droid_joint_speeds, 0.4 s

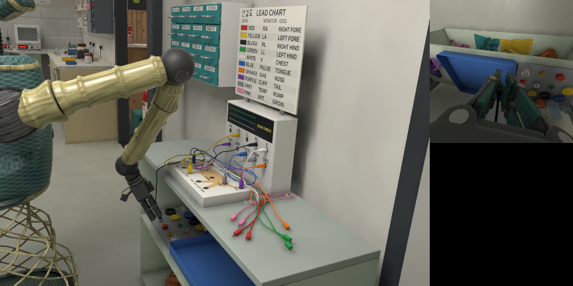R joints 112 13 27 132 -133 -61 148, 545 -147 591, 41 -24 -88, 31 94 -12, 11. Torso joints 495. Base. Camera 55 -1498 1328, 47 84 -29, 88 -47 4

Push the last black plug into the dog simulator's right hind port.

[0.36, -0.04, 0.13, 0.37, 0.37, -0.04, -0.14, 1.00, 0.000, 0.000, 0.000, 0.000]
